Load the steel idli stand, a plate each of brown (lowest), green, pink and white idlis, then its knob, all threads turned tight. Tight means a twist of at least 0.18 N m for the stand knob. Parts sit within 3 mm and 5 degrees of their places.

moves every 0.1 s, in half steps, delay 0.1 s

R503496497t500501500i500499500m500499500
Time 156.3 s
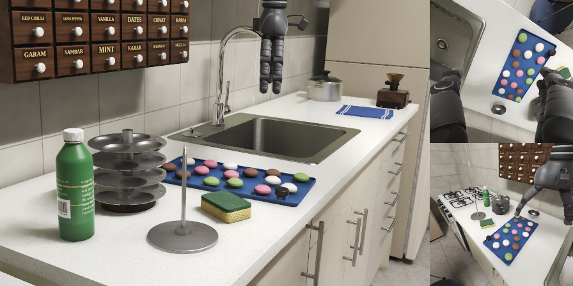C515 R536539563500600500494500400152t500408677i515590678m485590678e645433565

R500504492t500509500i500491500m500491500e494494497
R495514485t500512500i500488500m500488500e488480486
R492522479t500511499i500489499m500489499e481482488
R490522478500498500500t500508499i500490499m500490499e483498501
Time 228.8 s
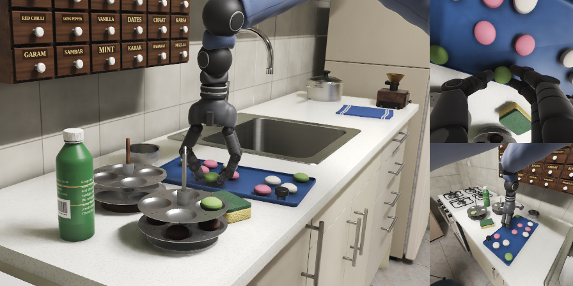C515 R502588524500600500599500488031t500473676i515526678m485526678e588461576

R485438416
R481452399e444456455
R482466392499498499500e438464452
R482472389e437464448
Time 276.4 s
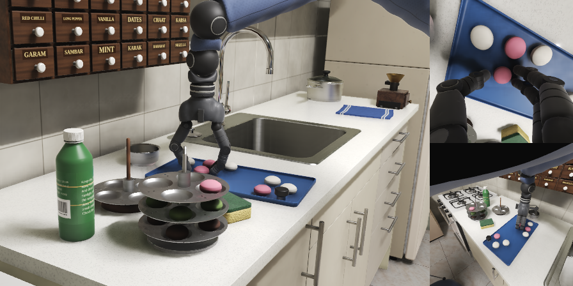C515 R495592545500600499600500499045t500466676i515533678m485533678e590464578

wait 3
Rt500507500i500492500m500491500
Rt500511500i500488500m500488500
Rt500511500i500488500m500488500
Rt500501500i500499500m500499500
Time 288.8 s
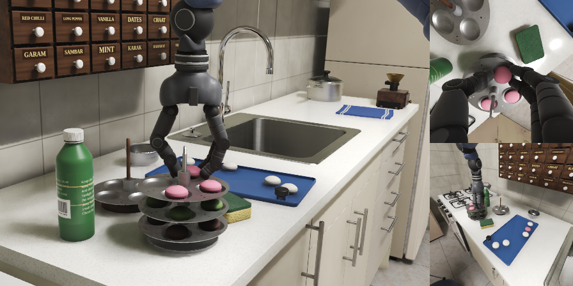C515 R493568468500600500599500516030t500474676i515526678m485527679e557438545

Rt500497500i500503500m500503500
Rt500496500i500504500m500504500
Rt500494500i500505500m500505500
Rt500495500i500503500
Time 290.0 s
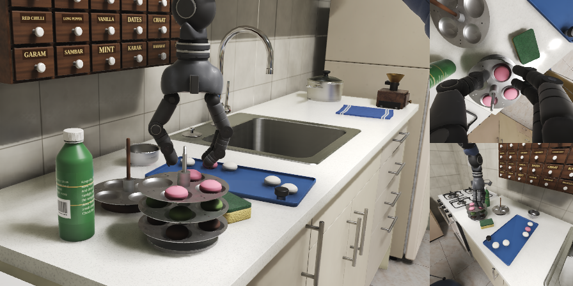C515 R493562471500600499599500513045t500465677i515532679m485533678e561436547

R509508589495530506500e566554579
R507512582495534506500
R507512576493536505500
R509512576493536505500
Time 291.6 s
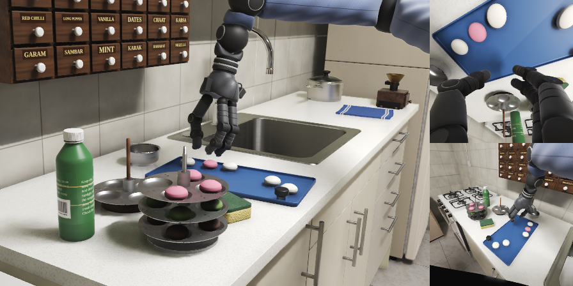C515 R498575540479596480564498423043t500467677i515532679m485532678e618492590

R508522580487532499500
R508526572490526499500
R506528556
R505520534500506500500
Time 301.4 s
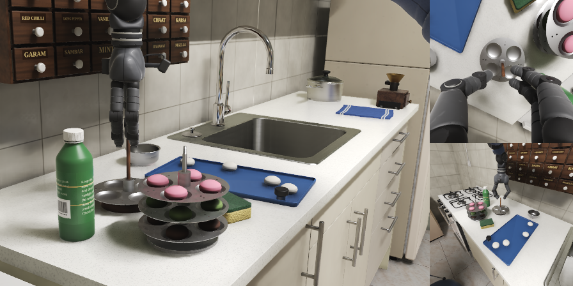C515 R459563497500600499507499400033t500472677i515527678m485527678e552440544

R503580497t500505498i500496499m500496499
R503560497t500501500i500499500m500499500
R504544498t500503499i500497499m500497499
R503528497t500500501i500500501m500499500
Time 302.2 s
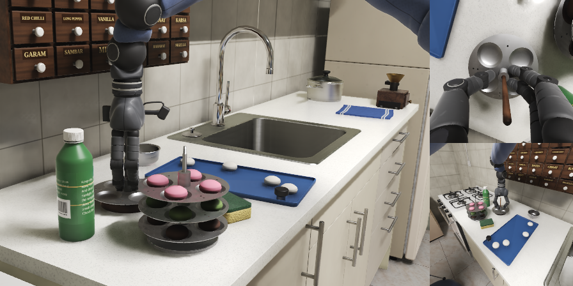C515 R459585497500600499507499400026t500476677i515524678m485523678e546450545

hold
hold
Rt500505500i500495500m500496500
Ri500494500m500495500
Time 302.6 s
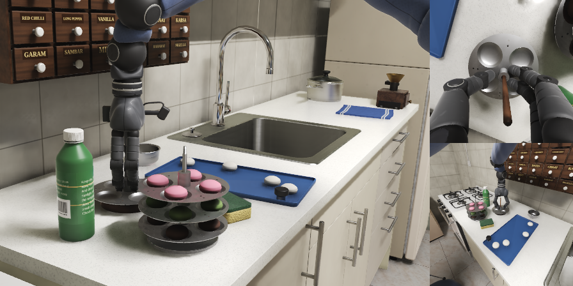C515 R459585497500600499507499400026t500475677i515524678m485524678e545451546

Rt500506500i500494500
Rt500506500i500494500m500495500
Rt500505500i500499499m500495500
Rt500501500m500495500
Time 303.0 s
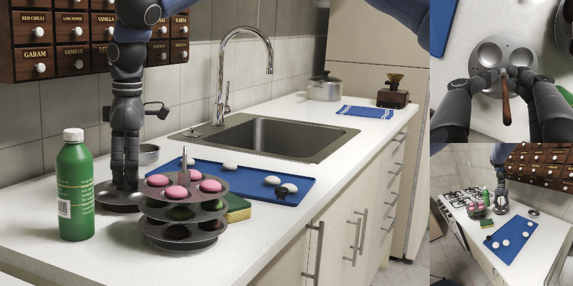C515 R459585496500600499507499400014t500482677i515519679m485519678e545451546

Rt500504498i500494498m500498499
Rt500509496i500490497m500495497
R503494497t500511496i500488497m500493497
R503476497t500511496i500490497
R503452497t500511495i500490496m500493497
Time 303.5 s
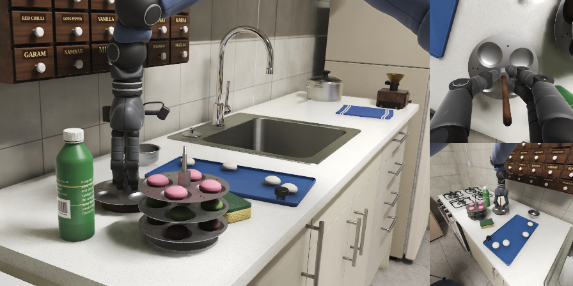C515 R459585496500600499507499400011t500484677i515517679m485517678e546451546

R503422497t500511495i500489496m500492497
R503400497t500512495i500488496m500491497
R501388499t500513494i500487495m500490496e528458490
R503388497
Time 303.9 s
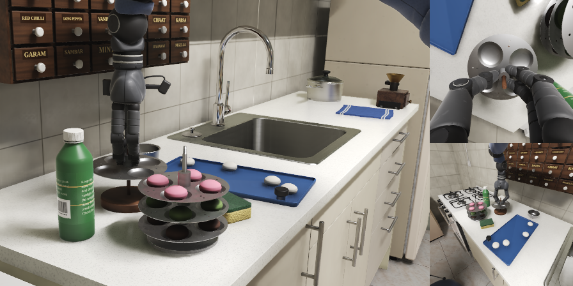C515 R459568497500600499507499400010t500484676i515517678m485516677e550444545

R508392491
R515398481
R535420456
R555446434501498499500e518478492
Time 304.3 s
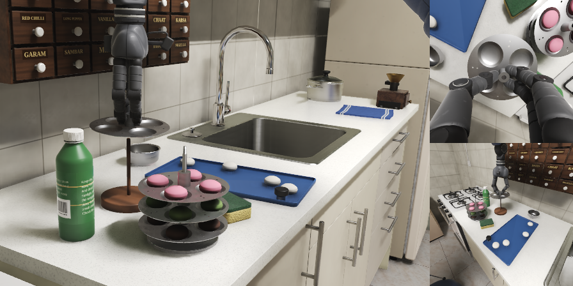C515 R461547494499600499507499400009t500485676i515517678m485516677e557434542

R568470419501496499500
R569482414500494500500
R571488413
R571492413499496499500
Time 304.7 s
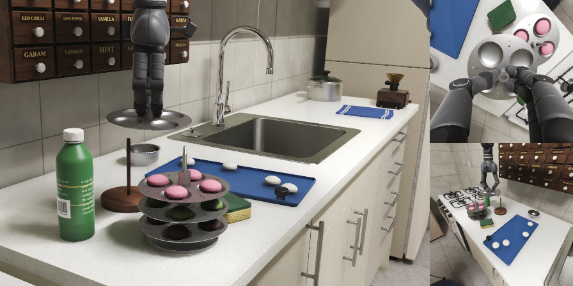C515 R474542478499600500510500400009t500485676i515517678m485516677e562428541

R569496414499496499500
R565498419499496499500e493496493
R553504435e488502495
R537508453499498499500e489506498
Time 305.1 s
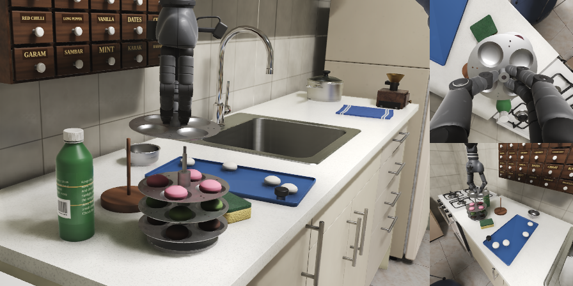C515 R488541461499600500512501401009t500485676i515517678m485516677e562425538

R521508473
hold
R503498497499500499500
hold
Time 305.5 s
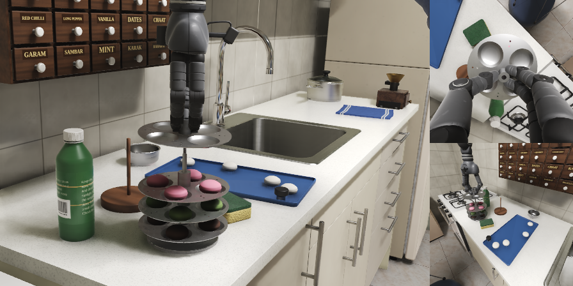C515 R491543457500600500513500401009t500485676i515517678m485516677e561425537

hold
hold
R503494497
R503494494
hold
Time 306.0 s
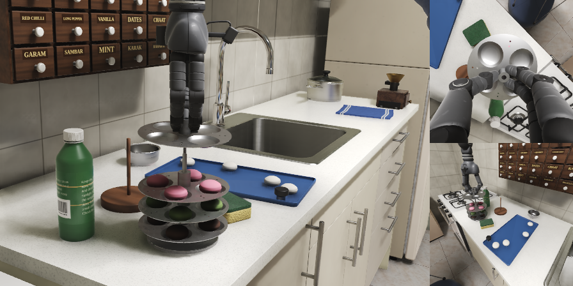C515 R491543457500600500513500401009t500485676i515517678m485516677e561425537

hold
hold
R503500500499500499500
R501504501496500496500
R500508500494500495500
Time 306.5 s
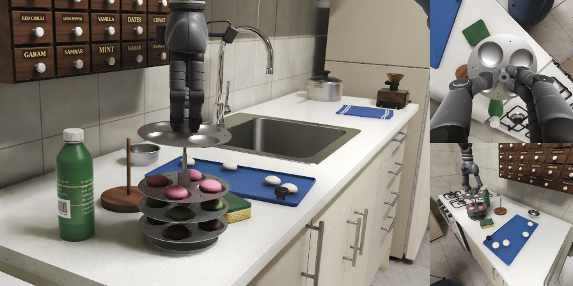C515 R491543457500600499513499401009t500485676i515517678m485516677e561425537

R500508500496500496500
R501512499497500497500
R503514497
R503516497
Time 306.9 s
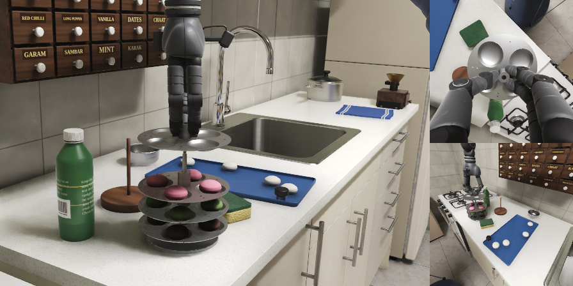C515 R491545457504600496513495401009t500485676i515517678m485516677e560428539

R503514497
R503514497
R503512497
hold
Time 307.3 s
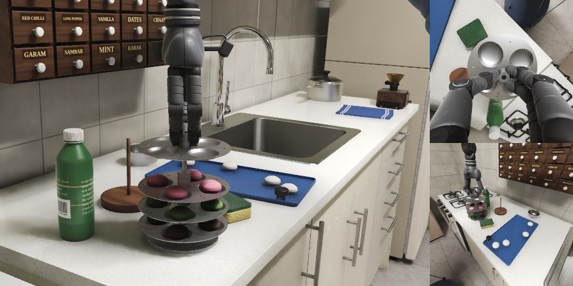C515 R491549457504600496513495401009t500485676i515517678m485516677e558429539

R501498499
hold
hold
R503508497
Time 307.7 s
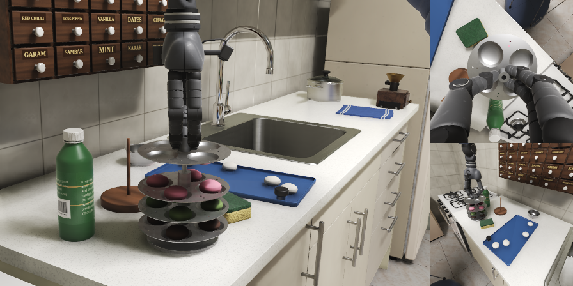C515 R491551457504600496513495401009t500485676i515517678m485516677e558430539

R503522497
R503526497
R501522499
R503516497
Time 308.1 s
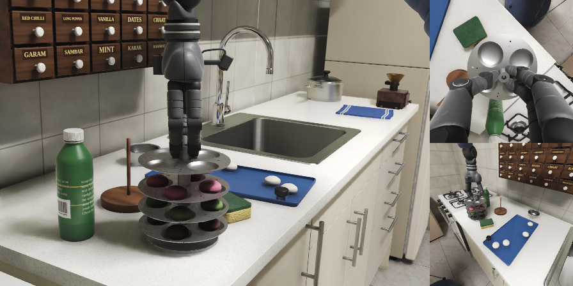C515 R491555457504600496513495401009t500485676i515517678m485516677e556431539

R503510497499500501500
R503504497e495518512
Re496514510
hold
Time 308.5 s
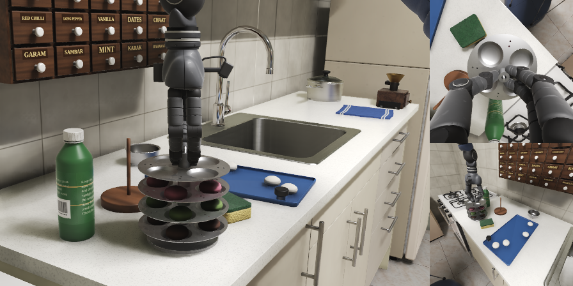C515 R491558457503600495513495401009t500485676i515517678m485516677e555433540

hold
Rt500510496i500490496m500493497
Rt500503499i500497499m500497499
Rt500499500i500501500m500501500
Rt500498500i500502500m500502500
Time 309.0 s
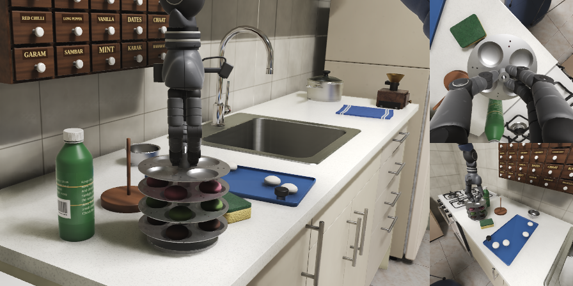C515 R491558457503600495513495401011t500484676i515518679m485516677e555434541

R501498499t500497500i500503500m500503500
Rt500496500i500504500m500504500
Rt500488500i500512499m500514500
Rt500487500i500515499m500516500
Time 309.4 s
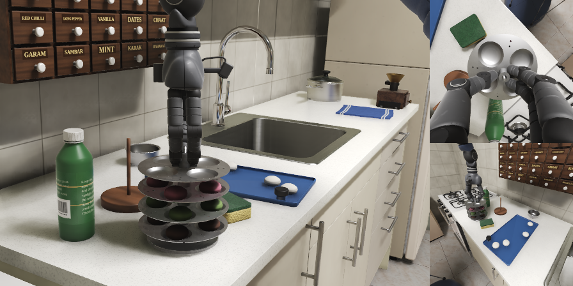C515 R491558457503600495513495401019t500479676i515522679m485521678e555434541

Ri500509499m500509500
Ri500503500m500502500
Ri500499500
hold
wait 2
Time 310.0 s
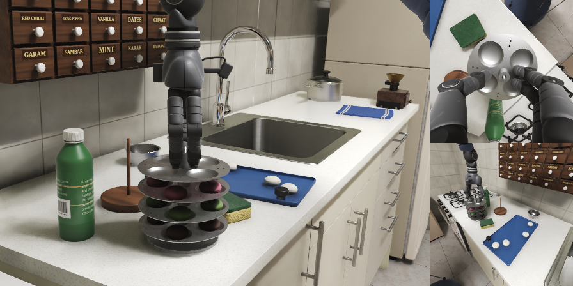C515 R491558457503600495513495401042t500468676i515532678m485532678e555434541

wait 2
R503492497
R503476497
R501456501
R505440518500498500500
R510436539500496500500
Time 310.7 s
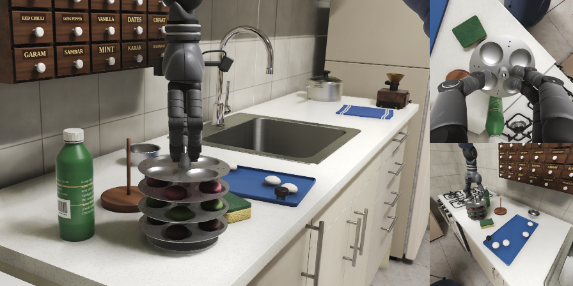C515 R491554458503600495513495401042t500468676i515532678m485531678e557432541

R518458570501488501500e559502542
R522484592501482501500e561518555
R523504602501478501500e560528559
R522512601501476501500e557530557
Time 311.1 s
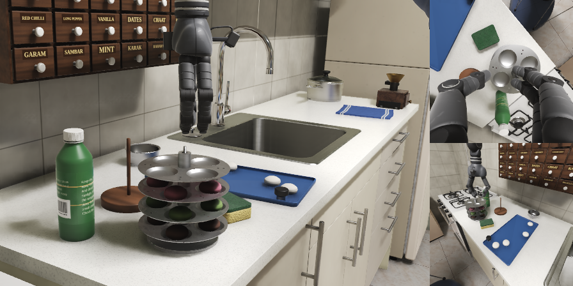C515 R494545471503600495520495402042t500468676i515532678m485531678e570431549

R525522598504474501500e552536555
R523528597504474501500e552534550
R523534597503476503500e557514535
R523536597503476503500e555516534
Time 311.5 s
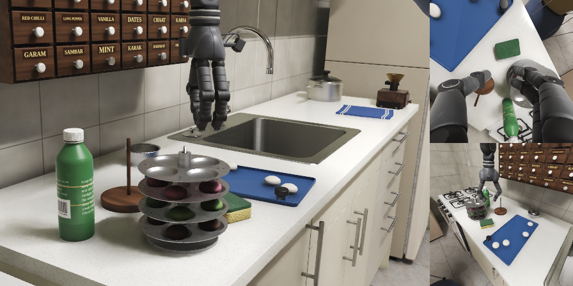C515 R499550492502600496538495407042t500468676i515532678m485531678e582438560

R523538594503474503500
R524542592504476501500
R522544592504476501500e545518525
R522544592503476503500e546514520
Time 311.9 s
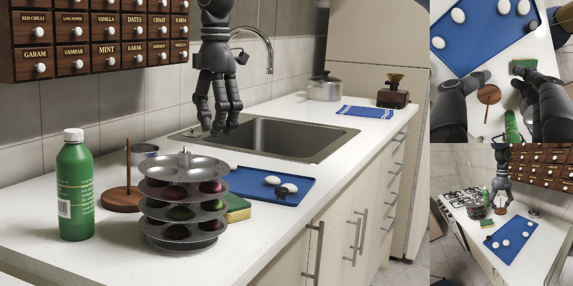C515 R503558512501600497553497416042t500468676i515532678m485531678e593443568

R523542591503474503500e544530529
R523544591503474503500e542548538
R522548592504476501500e539554538
R523550591504476501500
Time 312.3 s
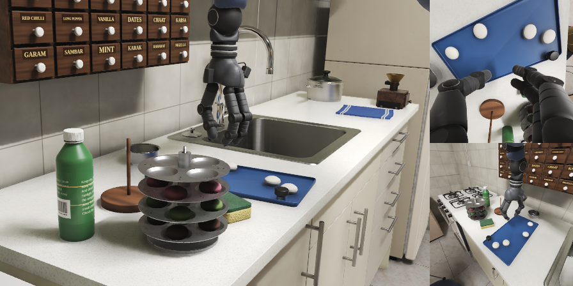C515 R507568532501600498568498427042t500468676i515532678m485531678e604449574

R521548587504478501500
R521546578504482501500e528530517
R516544560503488500500e514504505
R510536539e504500501
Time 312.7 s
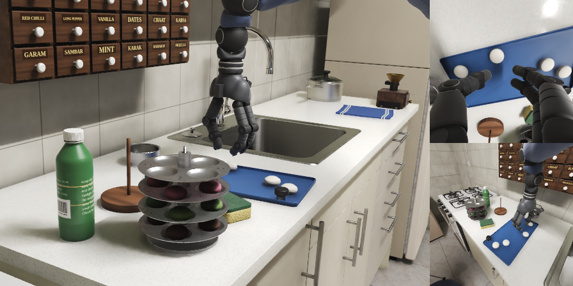C515 R512579551500600499579499438042t500468676i515532678m485531678e611458579

R505518518e500504503
Re502506504
R503496500501500501500
hold
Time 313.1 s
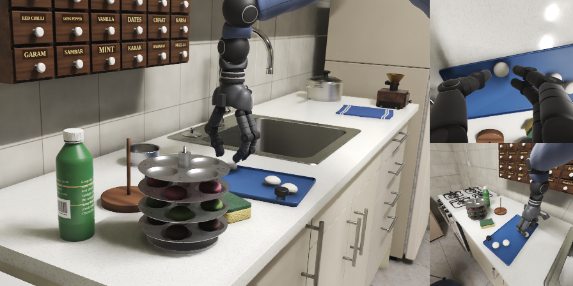C515 R513584556500600499580499440042t500468676i515532678m485531678e612458579

R501498499t500498500i500502500m500502500
R501510499
R501522499t500498500
R501526499
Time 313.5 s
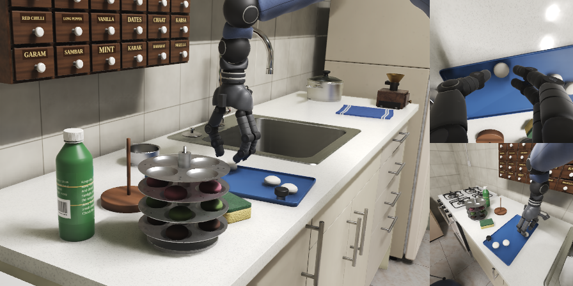C515 R513585556500600500580500440044t500466676i515533678m485533678e612458580

R501522499501500501500
R501518499
R503512497
R503504497
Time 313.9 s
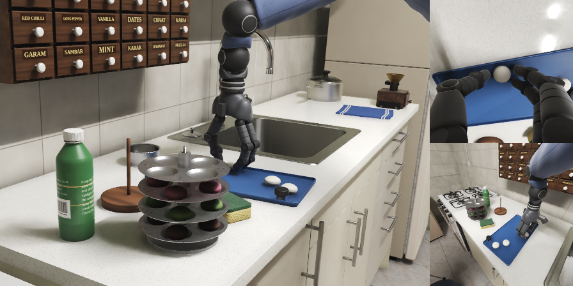C515 R513591557500600500580500440046t500465676i515534678m485533678e610460580

hold
hold
Rt500504500i500496500m500497500
Rt500512500i500489500m500489500
Ri500489500
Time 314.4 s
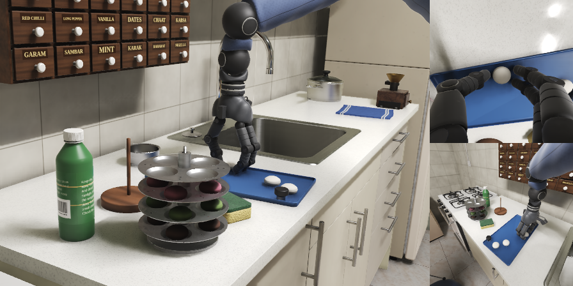C515 R513592556500600500580500440044t500466676i515533678m485533678e610461581

Rt500505500i500490500m500490500
Rt500502499i500500499m500500499
Rt500505498i500498499m500499499
Rt500509497i500497498m500497498
